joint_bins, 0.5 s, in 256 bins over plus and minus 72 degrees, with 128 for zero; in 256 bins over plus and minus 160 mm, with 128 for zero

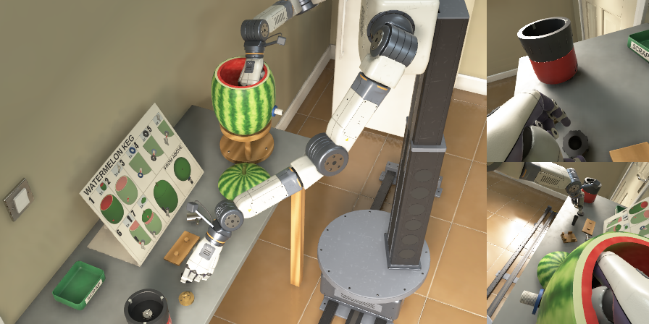R joints 47 27 -64 104 69 -68 6, 427 31 232, -31 7 -95, 43 90 -7, 0, tips 6 37 123, 18 51 125, 6 45 63, -10 43 56, -21 42 51. L joints 28 21 17 42 -10 -34 66, 627 567 31, 40 -12 -91, -30 -95 0, 28, tips 15 -17 124, 15 -76 125, 6 -43 74, -10 -40 66, -22 -39 60. Torso joints 920. Base. Camera 323 1679 1593, 8 -71 -70, -100 -6 -5

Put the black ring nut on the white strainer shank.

128 128 128 128 128 128 128 0 128 128 128 128 128 128 128 128 128 128 128 128 128 128 128 131 128 128 120 125 133 130 74 128 128 128 128 128 128 128 128 128 128 128 128 128 128 128 128 128 128 128
